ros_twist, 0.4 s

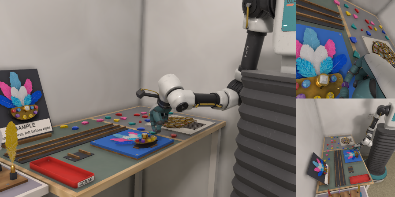R 276 -402 57, 0 0 -100, -25 -97 0, 3, tips 18 34 106, 18 58 108, 7 44 68, -10 41 60, -21 40 55. Base. Camera 843 558 391, -48 -86 -18, -88 48 4

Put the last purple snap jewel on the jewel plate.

twist: {linear: {x: 0.002, y: 0.000, z: -0.019}, angular: {x: 0.00, y: 0.00, z: 0.09}}
gripper: {position: 0.000}
thumb: {thumb_x: 0.000, thumb_y: 0.000, thumb_z: 0.000}
index: {index_x: 0.000, index_y: 0.000, index_z: 0.000}
middle: {middle_x: 0.000, middle_y: 0.000, middle_z: 0.000}
ring: {ring_x: 0.000, ring_y: 0.000, ring_z: 0.000}
little: {little_x: 0.000, little_y: 0.000, little_z: 0.000}
cmd_vel: {linear: {x: 0.000, y: 0.000}, angular: {z: 0.000}}
